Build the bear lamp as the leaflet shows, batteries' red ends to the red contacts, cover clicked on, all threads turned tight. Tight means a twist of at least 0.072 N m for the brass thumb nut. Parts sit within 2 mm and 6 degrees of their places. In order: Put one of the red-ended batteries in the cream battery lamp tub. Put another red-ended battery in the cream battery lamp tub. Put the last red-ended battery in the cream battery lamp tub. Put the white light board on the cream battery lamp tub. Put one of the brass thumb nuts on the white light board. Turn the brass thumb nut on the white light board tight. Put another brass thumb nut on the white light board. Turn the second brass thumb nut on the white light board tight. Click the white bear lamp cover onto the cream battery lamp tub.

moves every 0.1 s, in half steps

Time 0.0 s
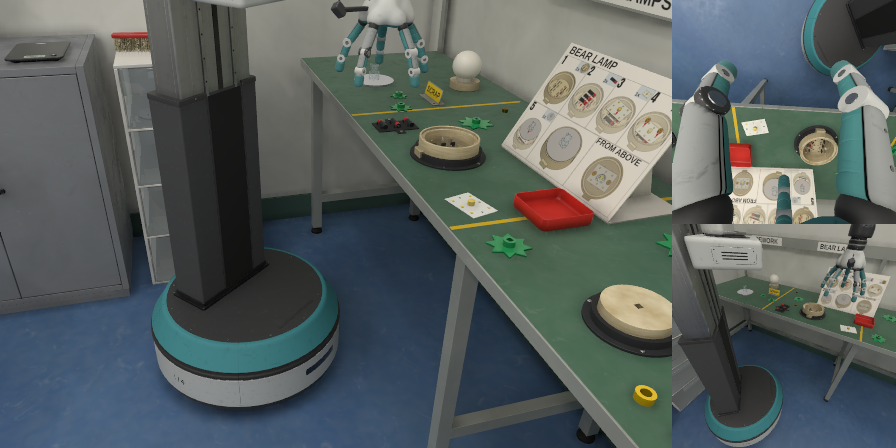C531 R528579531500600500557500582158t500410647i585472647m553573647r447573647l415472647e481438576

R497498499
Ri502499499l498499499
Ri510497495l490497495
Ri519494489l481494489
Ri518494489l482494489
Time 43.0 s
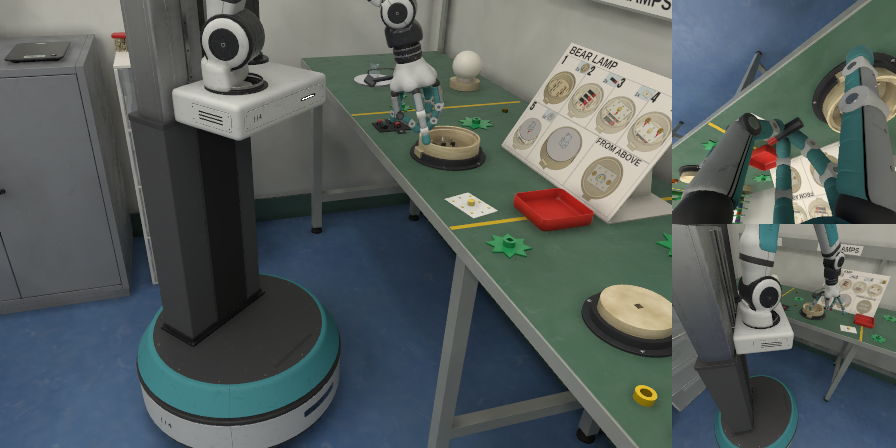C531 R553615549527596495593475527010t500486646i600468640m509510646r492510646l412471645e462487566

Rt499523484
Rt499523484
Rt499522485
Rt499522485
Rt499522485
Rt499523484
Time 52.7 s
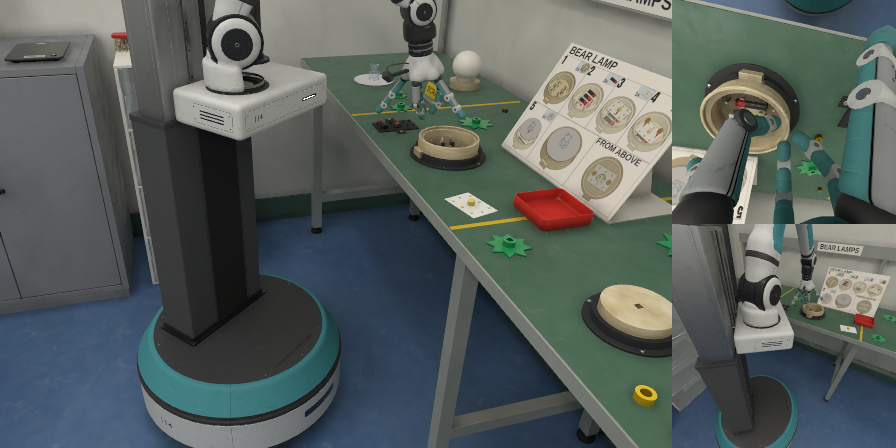C531 R561623598519598504538489592023t500481647i612464630m511515646r488516647l391464632e478491577

R458500555489404473500
R459498557484402480500
R460498559479402487500l497499498
R462500557477402499500
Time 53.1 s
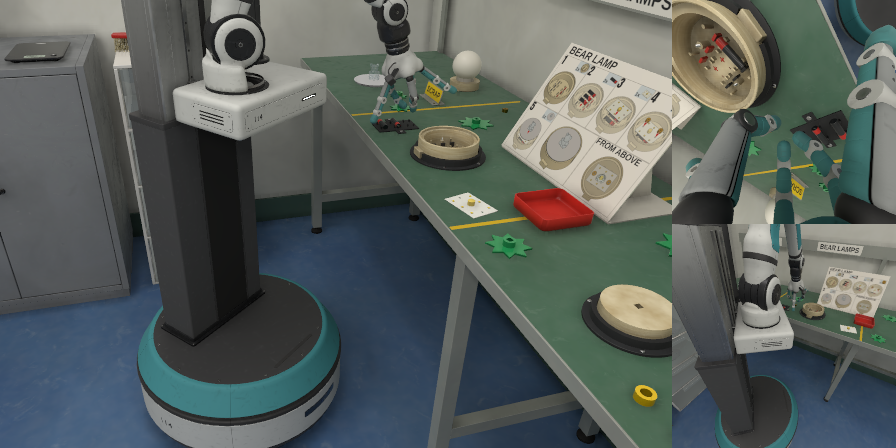C531 R553623611528595510467500594023t500481647i612464630m511515646r488516647l390464632e471489578

R463500556476404507500l497499497
R463498556475404512500
R463498556475404517500
R463498556476404519500
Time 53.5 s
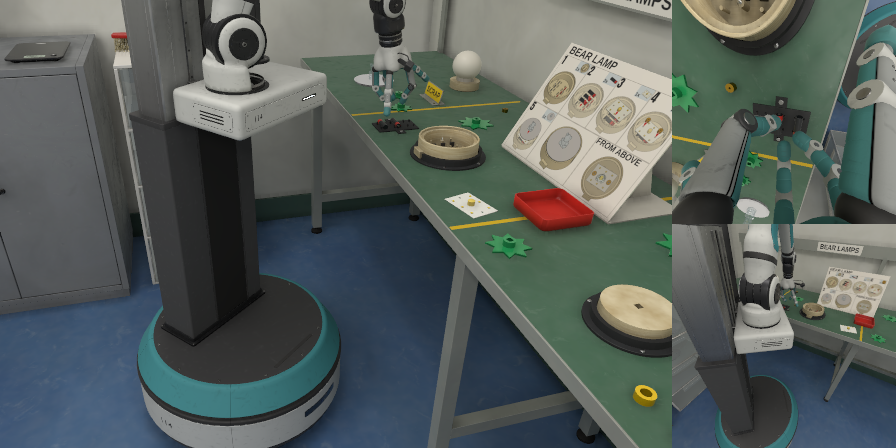C531 R545623623514599507413509548023t500481647i612464630m511515646r488516647l387463629e473490583

R465502555481404518500
R466518552487408513500
R470534545492420510500
R479540526496450505500
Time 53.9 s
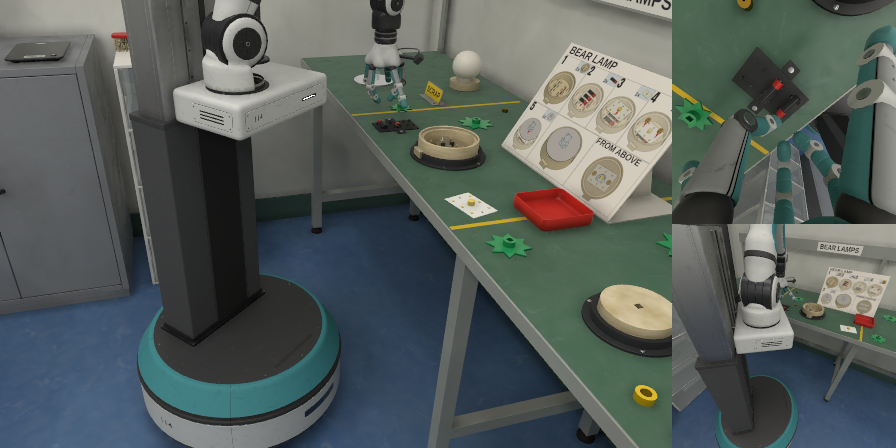C531 R537627634501600500401501483023t500481647i612464630m511515646r488516647l387463629e478494591

R492534510501478502500
R496520501
R499508498
hold
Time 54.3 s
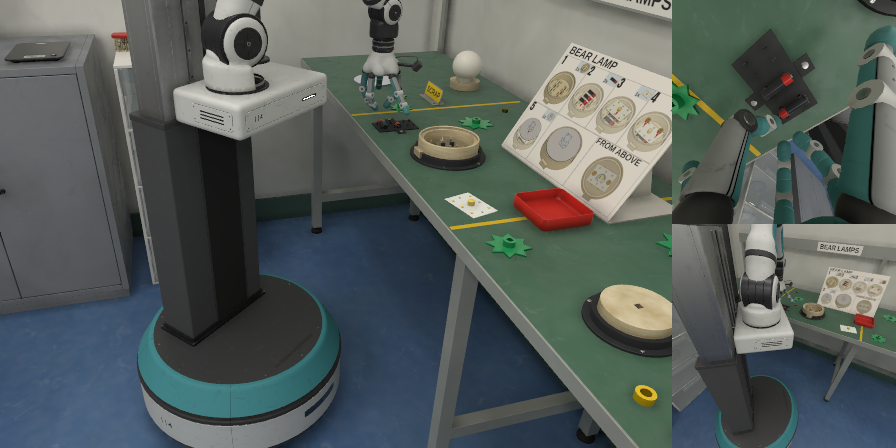C531 R536633636500600500404500473023t500481647i612464630m511515646r488516647l387463629e480495594

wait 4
R499500498
hold
hold
R499498498
hold
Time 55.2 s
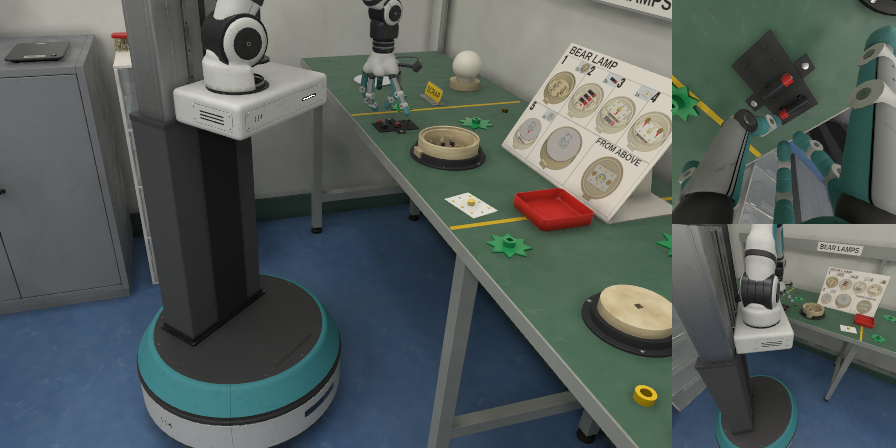C531 R536633636500600500404500474023t500481647i612464630m511515646r488516647l387463629e481496594

R499500496
R504512488
R507526478
R508540476499500498500
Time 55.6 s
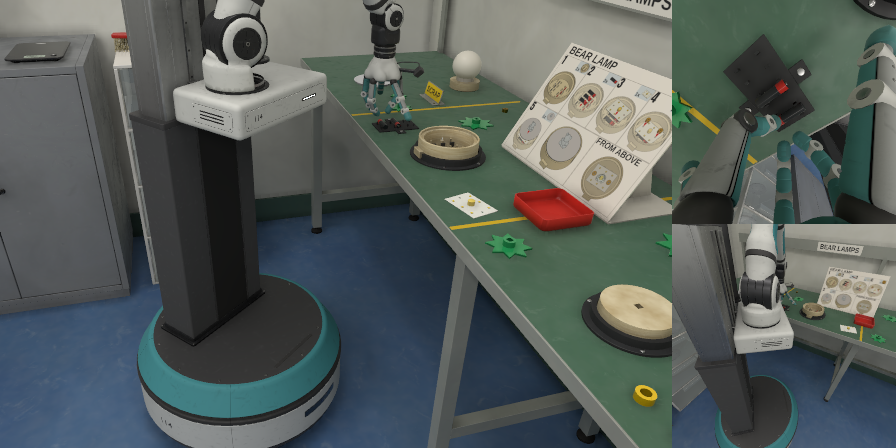C531 R538637633500600500404500474023t500481647i612464630m511515646r488516647l387463629e482496594

R505548479
R504540488
R501524494
R499510498
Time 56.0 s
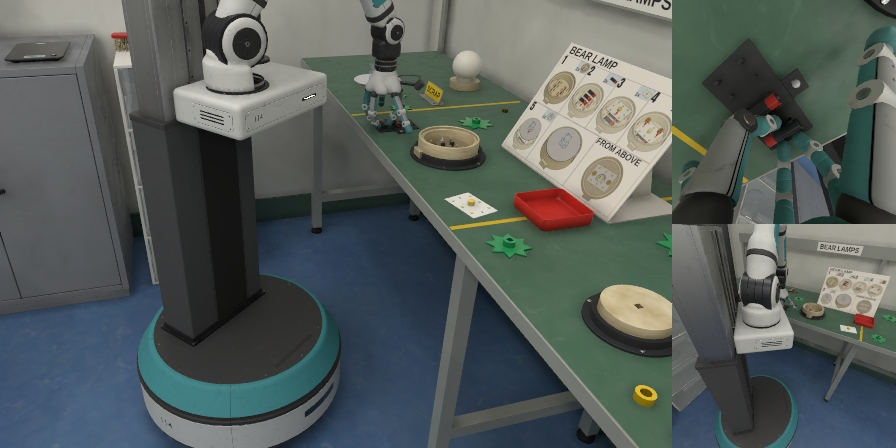C531 R538644631500600500404500474023t500481647i612464630m511516646r489516646l387463629e487500596

hold
hold
Rt500503500i501500499r502498500
Rt500505500r502496500
hold
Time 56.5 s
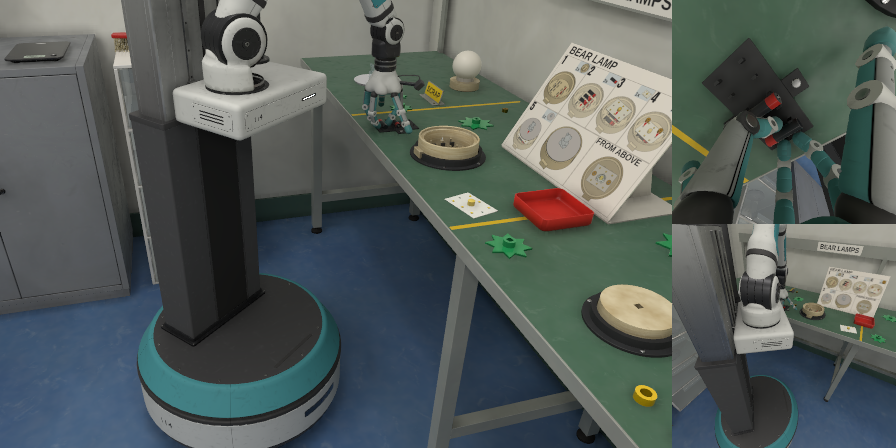C531 R538644631501600500404500474019t500484646i611464631m511516646r490514646l387463629e487500596

Rt500505500r502496500
Rt500502500i502499498r502496500
Rt500501500r501498500
Rt500507495i501499499m496494496r503494496l502501502
Rt500515490i497501502m492488492r507489492l506502505
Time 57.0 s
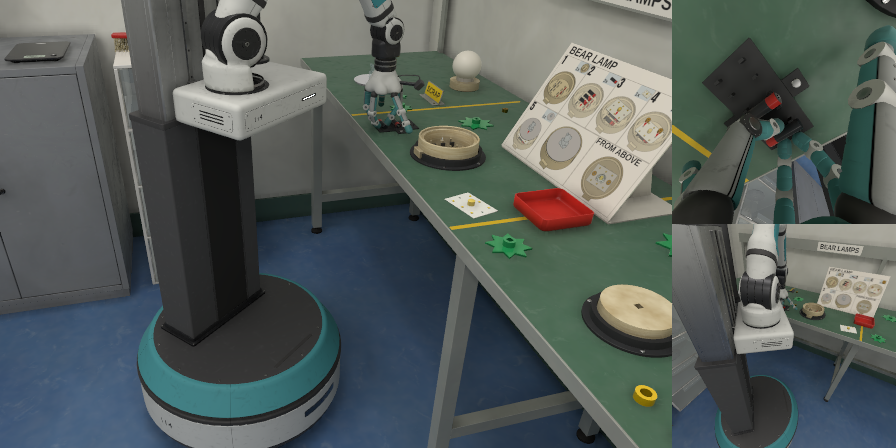C531 R538644631501600500404501474014t500487646i612464630m510515645r492512646l388464630e487500596

Rt500520486i494502505m489484489r510485488
Ri494502505m494489494r509485490l506502505
Ri494502505m496490495l506502505
Rt500518488i494502505r508485490l506502505
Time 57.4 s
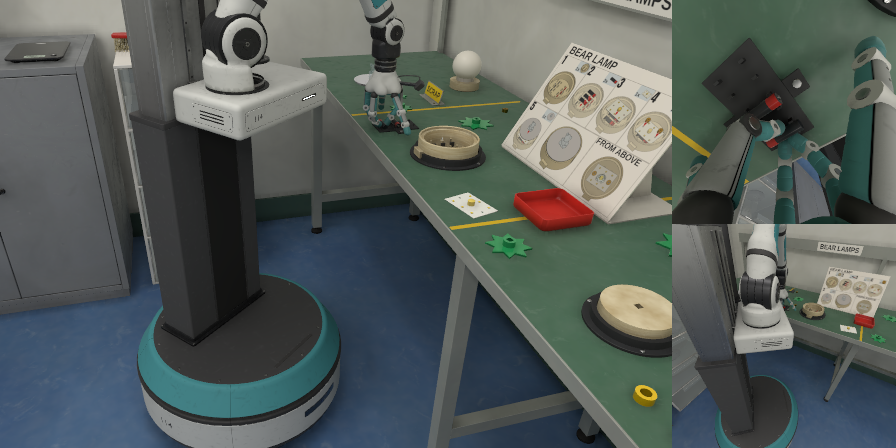C531 R538644631501600500404501474010t500488645i605466636m507512643r493512645l395466636e488500596

Ri494502504l506502504
Ri494502504l506502504
Ri495502503r507484490l507502504
R499498498i494502503l507502504
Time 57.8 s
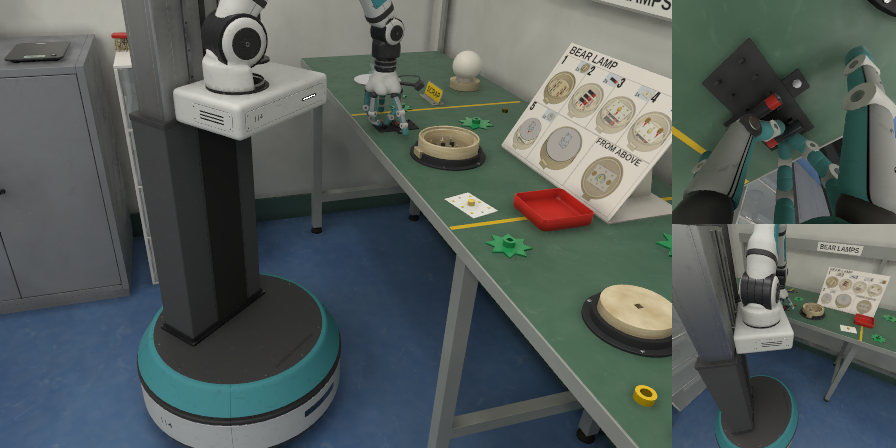C531 R538644631501600500404501474010t500488645i598468641m507512643r493512645l403469641e488500596

R499494498i495502503m497491495l507502504
R499482498i495502503l506502503
R499464498i495502503r507483489l505501502
R499454498
